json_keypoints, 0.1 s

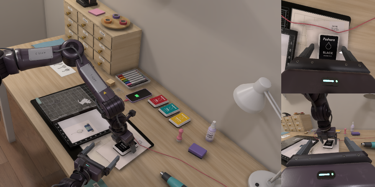R 547 95 132, 38 92 0, 92 -38 0, 110. L 612 260 31, 22 28 -93, 79 -62 0, 95. Camera 722 -784 1104, -5 80 -60, 99 14 9
{"right": {"points": [500.5, -15.9, 131.8, 486.5, 119.9, 132.5, 606.6, 69.9, 132.1]}, "left": {"points": [586.0, 226.3, 143.0, 657.4, 224.7, 30.8, 567.3, 295.7, 31.0]}}

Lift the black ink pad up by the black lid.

{"right": {"points": [500.6, -15.8, 131.7, 486.7, 120.0, 132.4, 606.7, 70.1, 132.0]}, "left": {"points": [585.7, 226.9, 143.0, 641.5, 237.6, 30.8, 582.8, 283.9, 31.0]}}
